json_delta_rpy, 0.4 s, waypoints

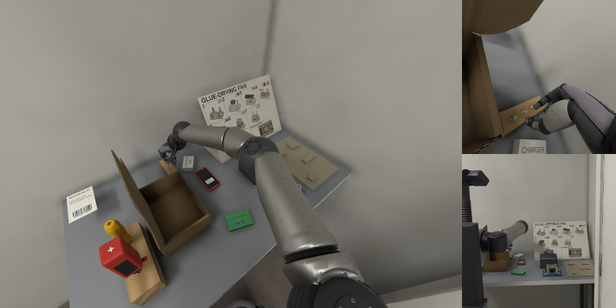R 674 -43 69, 0 0 -100, 78 62 0, 9, tips 13 24 105, 13 55 106, 5 36 62, -8 34 55. Base. Head -27 44. Camera 124 -39 594, 64 -33 -70, -46 -89 0

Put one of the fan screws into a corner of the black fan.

{"arm": {"position": {"x": 4.6, "y": 0.2, "z": -5.1}, "rotation": {"roll": 0.0, "pitch": -0.2, "yaw": 0.0}, "thumb": {"thumb_x": 0.1, "thumb_y": 0.1, "thumb_z": 0.0}, "index": {"index_x": -0.3, "index_y": 0.2, "index_z": 0.0}, "middle": {"middle_x": 0.2, "middle_y": 0.1, "middle_z": 0.6}, "ring": {"ring_x": 0.0, "ring_y": 0.0, "ring_z": -0.3}}, "base": {"forward": 0.0, "left": 0.1, "turn_left": 0.0}}
